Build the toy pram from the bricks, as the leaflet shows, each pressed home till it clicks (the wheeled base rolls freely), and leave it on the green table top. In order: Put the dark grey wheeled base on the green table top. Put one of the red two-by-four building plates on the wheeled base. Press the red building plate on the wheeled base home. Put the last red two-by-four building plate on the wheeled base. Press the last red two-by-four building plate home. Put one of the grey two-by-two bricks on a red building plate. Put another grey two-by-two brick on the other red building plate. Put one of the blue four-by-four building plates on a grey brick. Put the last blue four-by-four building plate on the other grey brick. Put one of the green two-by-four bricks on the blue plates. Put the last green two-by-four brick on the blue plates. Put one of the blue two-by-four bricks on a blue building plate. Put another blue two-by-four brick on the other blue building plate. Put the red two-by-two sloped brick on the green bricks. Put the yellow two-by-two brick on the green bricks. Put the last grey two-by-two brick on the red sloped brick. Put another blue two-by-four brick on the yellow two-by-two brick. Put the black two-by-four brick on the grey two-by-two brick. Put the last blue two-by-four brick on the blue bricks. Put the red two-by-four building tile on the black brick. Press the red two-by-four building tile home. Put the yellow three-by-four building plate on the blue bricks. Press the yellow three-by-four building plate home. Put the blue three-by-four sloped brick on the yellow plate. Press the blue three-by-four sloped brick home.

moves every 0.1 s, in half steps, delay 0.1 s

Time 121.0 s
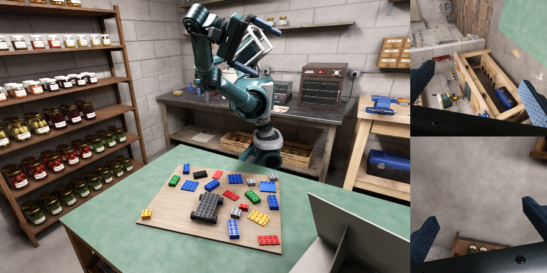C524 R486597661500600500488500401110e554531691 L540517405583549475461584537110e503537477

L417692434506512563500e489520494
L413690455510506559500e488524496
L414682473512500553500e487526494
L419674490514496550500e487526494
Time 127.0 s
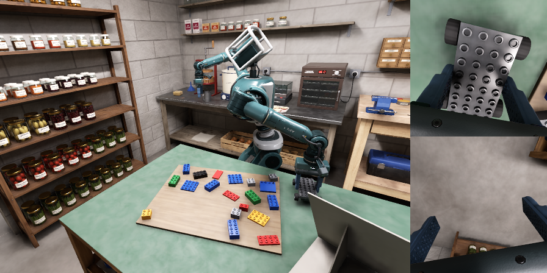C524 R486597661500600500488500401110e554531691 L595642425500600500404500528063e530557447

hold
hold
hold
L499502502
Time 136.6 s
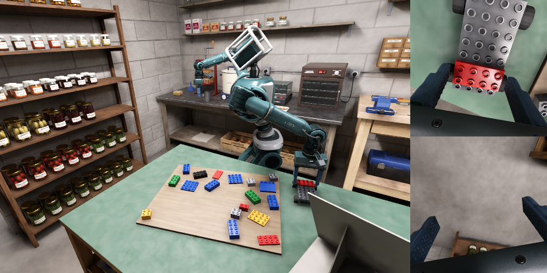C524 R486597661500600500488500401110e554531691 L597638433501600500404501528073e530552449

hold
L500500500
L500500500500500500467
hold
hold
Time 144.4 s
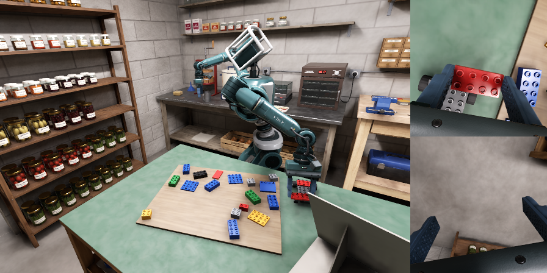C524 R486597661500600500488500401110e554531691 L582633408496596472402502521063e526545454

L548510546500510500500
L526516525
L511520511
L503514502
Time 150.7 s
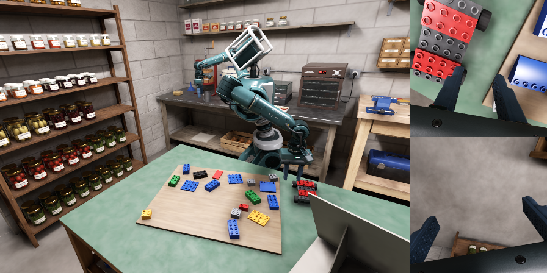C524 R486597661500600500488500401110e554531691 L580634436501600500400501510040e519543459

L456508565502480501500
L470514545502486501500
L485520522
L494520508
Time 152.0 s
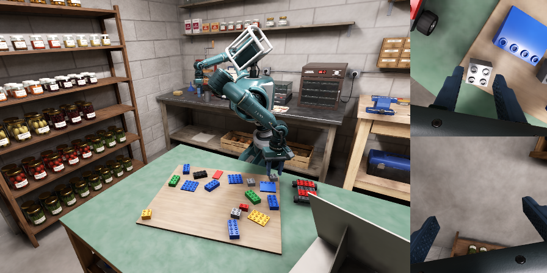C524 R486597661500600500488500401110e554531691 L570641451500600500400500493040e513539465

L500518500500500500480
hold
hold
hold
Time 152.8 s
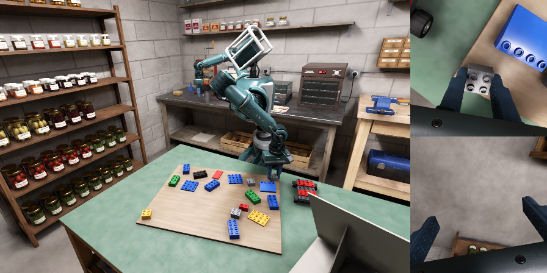C524 R486597661500600500488500401110e554531691 L570644451500600500400500493030e515540463

L509442495500504500500
L531456484500512500500
L552480470500520500500
L577496454500528500500
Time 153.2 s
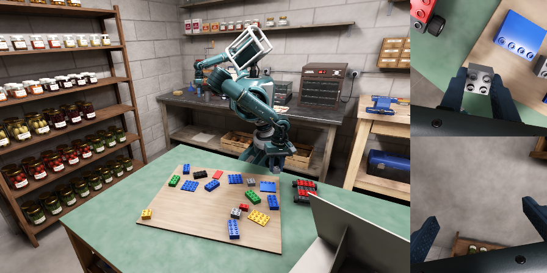C524 R486597661500600500488500401110e554531691 L573634450500600500400500497030e512538467

L593500443498534499500
L592502445500534497500
L577504454500530497500
L552508470498520499500
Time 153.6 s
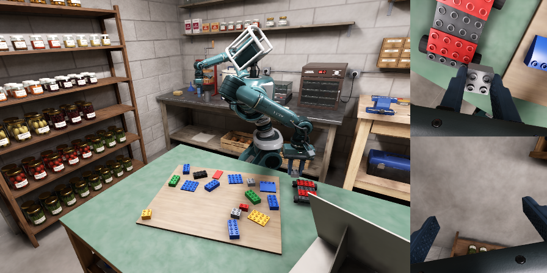C524 R486597661500600500488500401110e554531691 L590633440501600500402501519030e524545455

L531512484498512499500
L513510493
hold
hold
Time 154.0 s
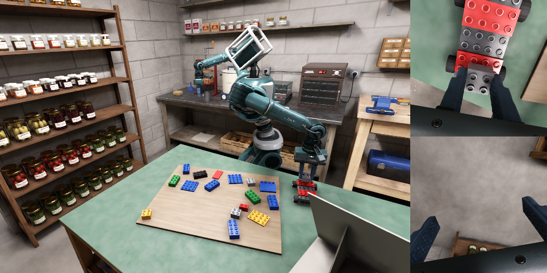C524 R486597661500600500488500401110e554531691 L598635435501600500404501529030e530549450

hold
hold
L498500496
L497502490
L496502489
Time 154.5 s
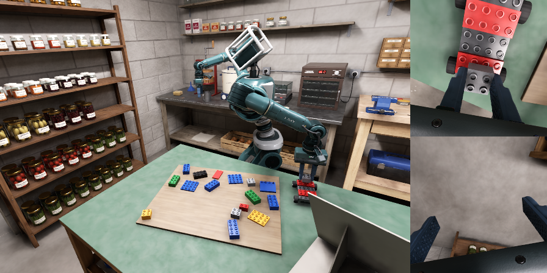C524 R486597661500600500488500401110e554531691 L598635434502600500404502529030e530549450

L498504493
L498504496
L500506497
L502506497
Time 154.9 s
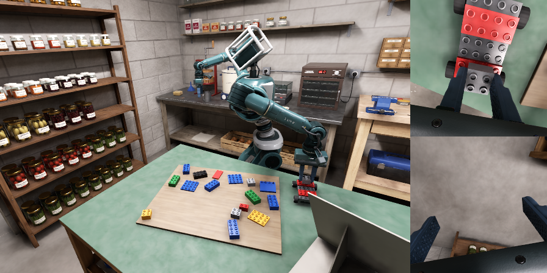C524 R486597661500600500488500401110e554531691 L597636433502600500404502529030e530550450

L506506499
hold
L503504500
hold
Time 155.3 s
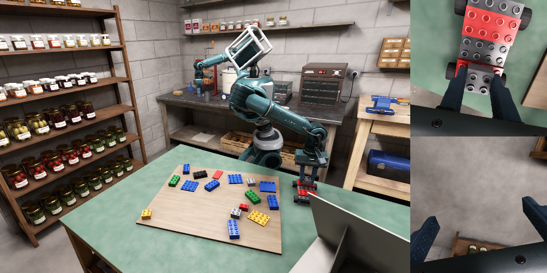C524 R486597661500600500488500401110e554531691 L598636433501600500404501529030e531550449

hold
L501500498
L501496498
L500496500
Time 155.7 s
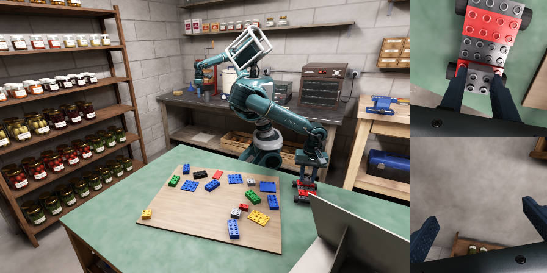C524 R486597661500600500488500401110e554531691 L598636433502600500404501529030e531550449

L500496503
L500500503
L500504500
L497506500
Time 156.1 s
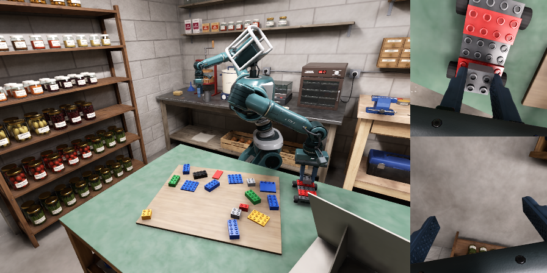C524 R486597661500600500488500401110e554531691 L598636433502600500404502529030e530550449

L494506501
L496506502
hold
hold
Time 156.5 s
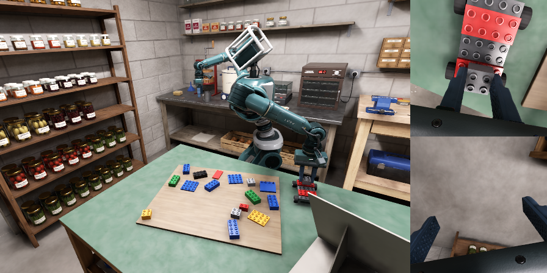C524 R486597661500600500488500401110e554531691 L597637433502600500404502529030e530550449

hold
L500510500502500501500
L500516500
L502520501
L500522500502500501500
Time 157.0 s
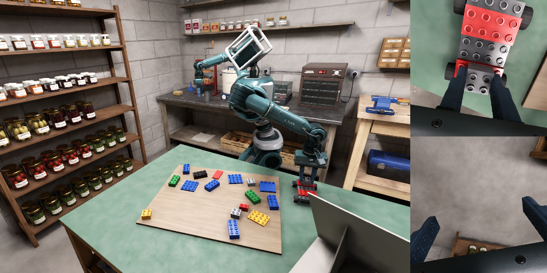C524 R486597661500600500488500401110e554531691 L597637433502600500404502529030e531550449

hold
hold
hold
L500510500
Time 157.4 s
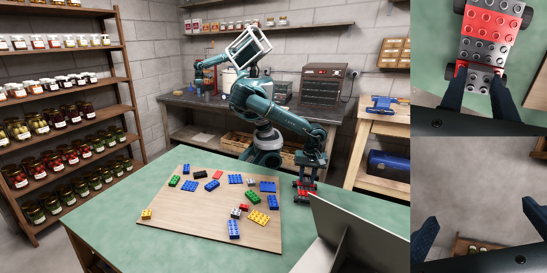C524 R486598662500600500488500401110e554531691 L597637433501600500404501529030e531551449

L500502500500500500511
L500500500
hold
hold
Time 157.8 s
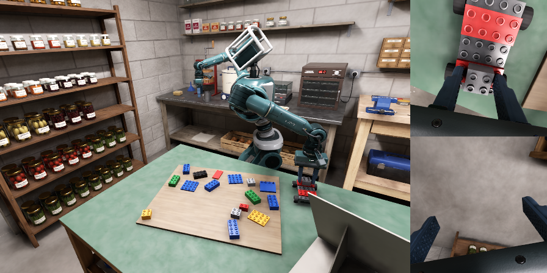C524 R486597661500600500488500401110e554531691 L597638433501600500404501529041e531551449

L502496501
L500484500
L497468500500502500500
L486460502500510500500
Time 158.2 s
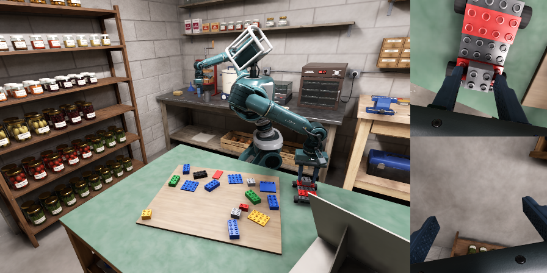C524 R486597661500600500488500401110e554531691 L597635433501600500404501529041e531550449

L469462506500522500500
L440476511500540500500
L413490520500558500500
L390498523500572500500
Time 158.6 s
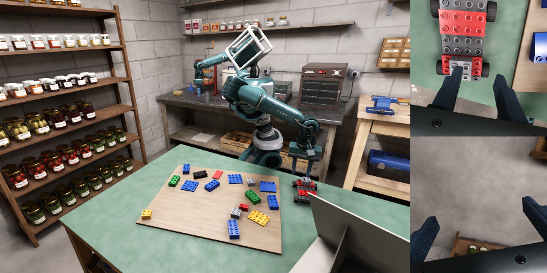C524 R486597661500600500488500401110e554531691 L588629435501600500413501548041e525544455

L379502524499582502500
L375512526500584503500
L375524526500582503500
L386534525502576501500
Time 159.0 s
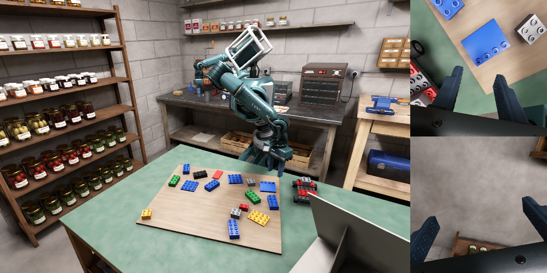C524 R486597661500600500488500401110e554531691 L563631440501600500453501588041e513532471

L399536522500568500500
L426530516500548503500
L454518510500530503500
L480508502
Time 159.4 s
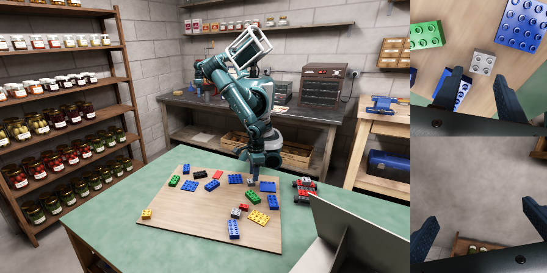C524 R486597661500600500488500401110e554531691 L545637444501600500494500600041e508528480

L494502501
hold
hold
L500508500
L500516500500498500500
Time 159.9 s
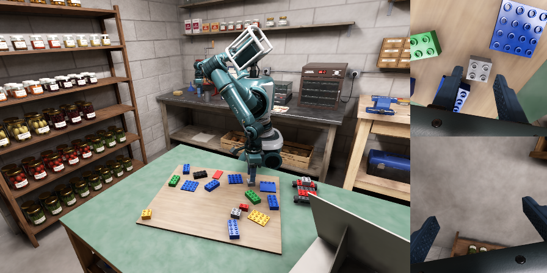C524 R486597661500600500488500401110e554531691 L543638444500600500498500600041e508528481

L500528500
L500532500500498500500
L500528500
L500518500500500500479
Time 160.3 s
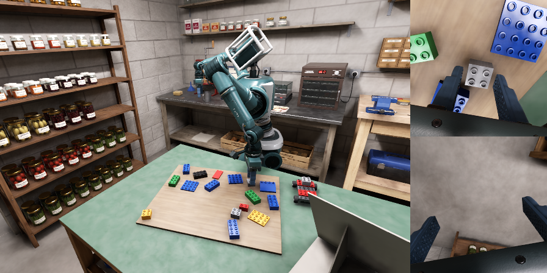C524 R486597661500600500488500401110e554531691 L543643444500600500497500600041e510530477

L500510500
hold
hold
L500498500500500500490
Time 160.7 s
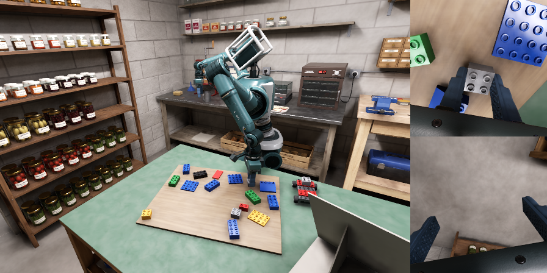C524 R486597661500600500488500401110e554531691 L543645444501600500497500600031e510531475

L500482500500500500490
L503464500500498500500
L512450494500492500500
L528446487500480500500
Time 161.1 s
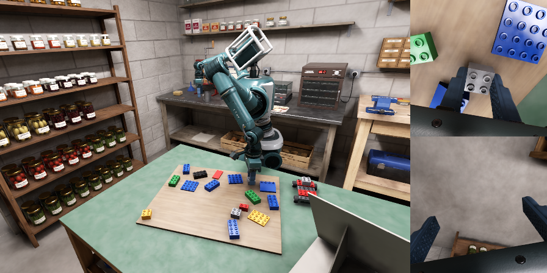C524 R486597661500600500488500401110e554531691 L544642444500600500496500600030e509529478

L555452472500460500500
L582460460501442498500
L605470448501428498500
L617476442500418497500
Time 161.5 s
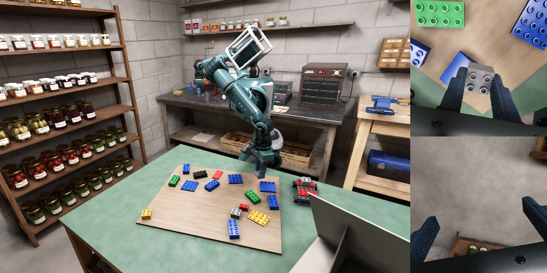C524 R486597661500600500488500401110e554531691 L554632439500600500470500596030e510530477

L621486440500414497500
L620494442500414497500
L609500446500422497500
L593504453498434499500
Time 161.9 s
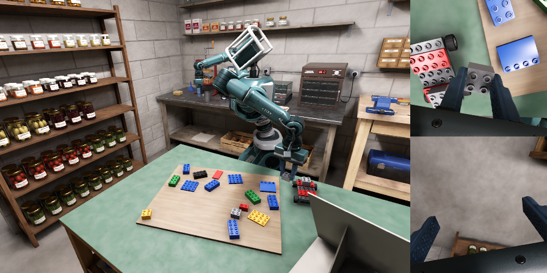C524 R486597661500600500488500401110e554531691 L578628427501600500421501562030e519540460

L563516468498454499500
L538528481498472499500
L515532491498488499500
L504530498
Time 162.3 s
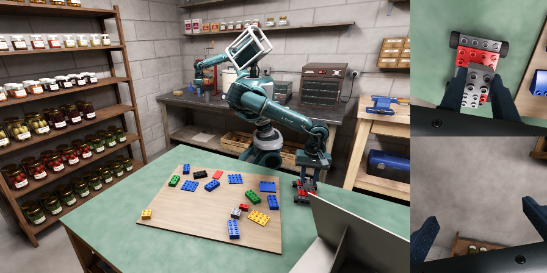C524 R486597661500600500488500401110e554531691 L593631420501600500405501530030e529550450

L500518500
hold
hold
hold
hold
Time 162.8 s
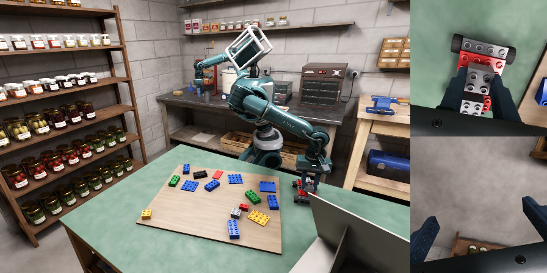C524 R486597661500600500488500401110e554531691 L594635420502600500404502529030e530551449

L498502496
L496504492
L496506489
L498506493
L500506497497500500500
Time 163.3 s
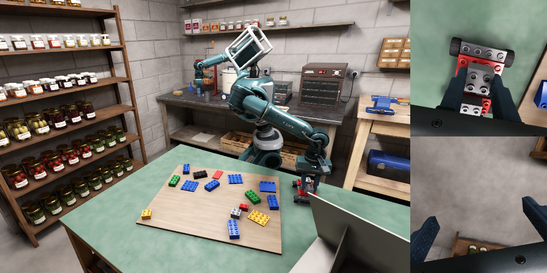C524 R486597661500600500488500401110e554531691 L593636418502600500404502529030e530552449

L498506499
L497506500500500500500
L494506501
L497504500
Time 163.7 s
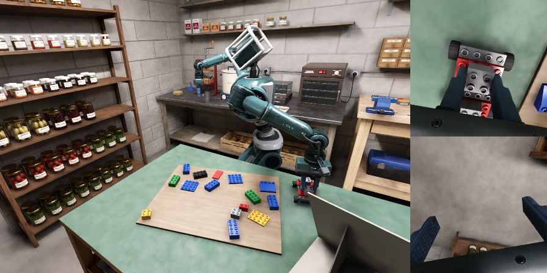C524 R486597661500600500488500401110e554531691 L593637418502600499404502529030e530552449

hold
hold
hold
hold
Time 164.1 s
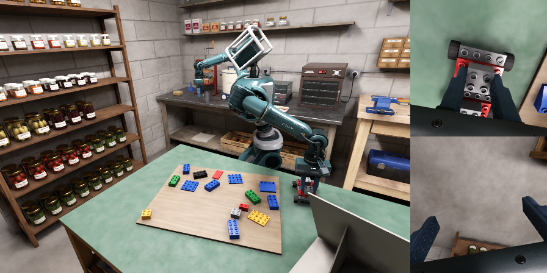C524 R486597661500600500488500401110e554531691 L593637418502600499404502529030e530552449

L499510502
L500516500
L502522501502500501500
L500526503
hold
